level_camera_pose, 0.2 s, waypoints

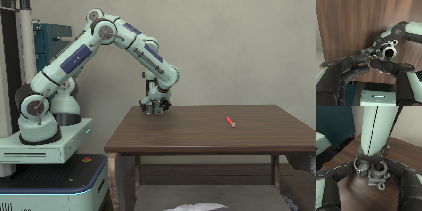R -36 336 1798, -30 64 71, 92 -1 39, 74, tips 0 -48 176, 15 45 178, -15 53 178. L -41 311 1850, 0 100 0, 10 0 -99, 1, tips 0 13 158, 15 -12 160, -15 -10 160. Camera 863, 0 18 98, 100 2 0
R491584699470564571592499539074t500500500i500500500m500500500 L490578712500600500510500401001t500500500i500500500m500500500

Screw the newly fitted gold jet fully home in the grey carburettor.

R491584699470564571592500539060t500525494i500482497m500477498 L490578713500600500494500400000t500496500i500501500m500504500
